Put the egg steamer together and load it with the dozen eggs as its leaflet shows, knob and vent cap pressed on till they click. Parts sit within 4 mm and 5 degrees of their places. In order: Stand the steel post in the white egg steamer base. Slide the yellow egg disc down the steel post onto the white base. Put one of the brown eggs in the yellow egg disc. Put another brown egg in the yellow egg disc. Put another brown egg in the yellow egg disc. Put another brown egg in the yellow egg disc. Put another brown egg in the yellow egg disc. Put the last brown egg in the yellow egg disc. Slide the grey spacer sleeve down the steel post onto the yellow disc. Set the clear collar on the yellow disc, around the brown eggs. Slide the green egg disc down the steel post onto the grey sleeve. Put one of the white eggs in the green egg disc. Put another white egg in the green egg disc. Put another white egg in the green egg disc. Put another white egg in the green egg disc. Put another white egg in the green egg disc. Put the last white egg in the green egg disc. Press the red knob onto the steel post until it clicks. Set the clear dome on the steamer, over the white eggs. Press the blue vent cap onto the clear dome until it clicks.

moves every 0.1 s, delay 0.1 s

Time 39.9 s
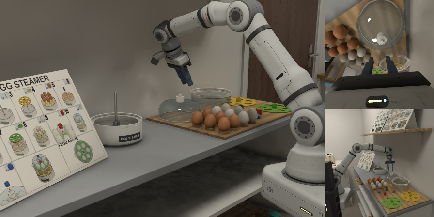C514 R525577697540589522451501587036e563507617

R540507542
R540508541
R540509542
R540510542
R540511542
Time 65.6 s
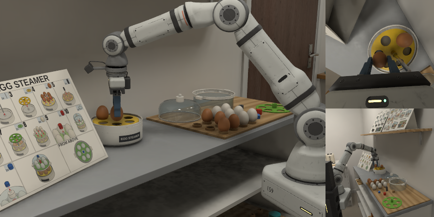C514 R460588612498600509482491598042e548505586

R500511500
hold
hold
R500501500
hold
R500501500500500500512
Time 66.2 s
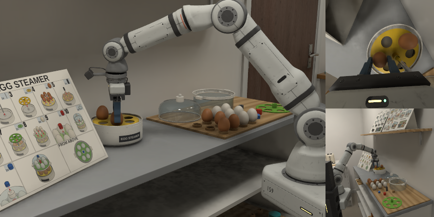C514 R460592612498600509482491598042e547506586

hold
hold
hold
R500497500
R500486500
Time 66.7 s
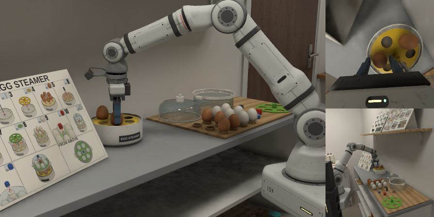C514 R460592612498600509482491598054e547506586

R501474500
R505469500
R512472502500501500500
R527483505500502500500
R541493509500503500500
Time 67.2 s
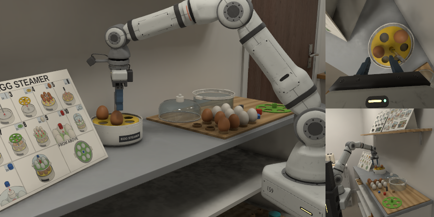C514 R463580613498600509483491598054e551503585

R550501512500503500500
R551505514500503499500
R551508514500503499500
R551509514500503500500
R552509514500503500500
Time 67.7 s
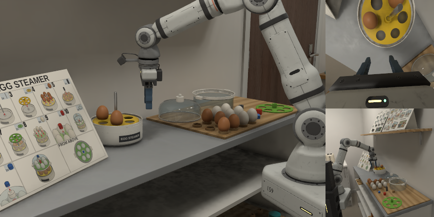C514 R489582620499600509488491599054e569492585

R552508514500503499500
R551508514500503499500
R551509514500503499500
R552509514500503500500
R551509514500503500500
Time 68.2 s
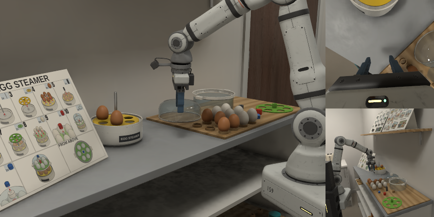C514 R516587627499600509494491599054e586486583

R551509514500503499500
R551509514500503499500
R551509514500503499500
R550508514501503499500
R542507512501502500500
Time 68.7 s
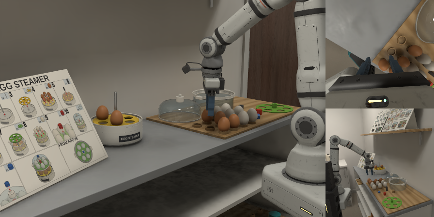C514 R542592635500600508499492600054e599483579

R531505509500502500500
R516503504500501499500
R505501501
hold
hold
